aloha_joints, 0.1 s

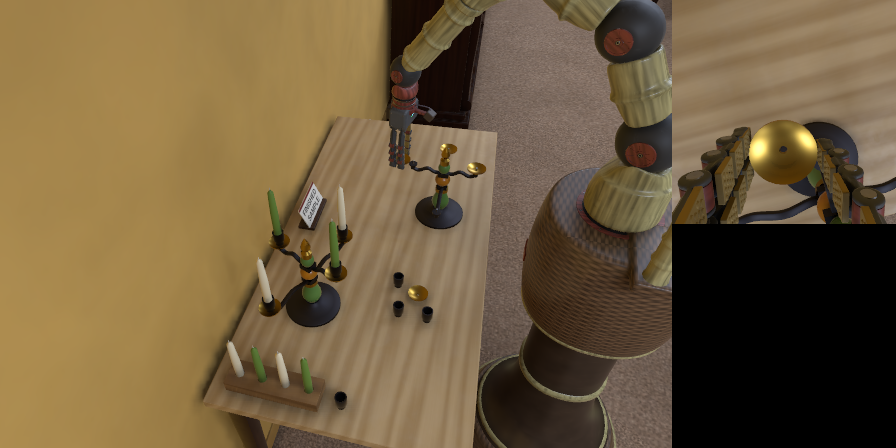R joints 21 29 30 85 0 36 -12, 595 -213 240, 0 0 -100, -16 -99 0, 53. Torso joints 419. Base. Camera 301 1000 1177, 28 -66 -70, -94 -35 -5
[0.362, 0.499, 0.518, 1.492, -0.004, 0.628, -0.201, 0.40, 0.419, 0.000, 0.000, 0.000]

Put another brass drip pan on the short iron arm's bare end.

[0.395, 0.484, 0.527, 1.510, -0.003, 0.615, -0.234, 0.37, 0.419, 0.000, 0.000, 0.000]
